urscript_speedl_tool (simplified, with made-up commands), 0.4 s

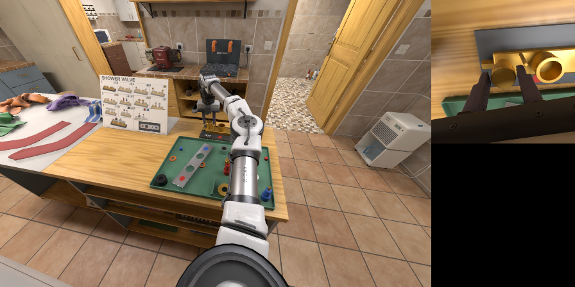R -36 443 674, 0 100 1, 100 0 -6, 40. Base. Camera 1381, 0 67 74, 100 0 0

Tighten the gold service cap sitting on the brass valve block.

speedl(in_tool([0.000, -0.001, 0.001, -0.02, 0.00, -0.27]), a=5)
rq_move(162)
set_base([0.000, 0.000, 0.000])
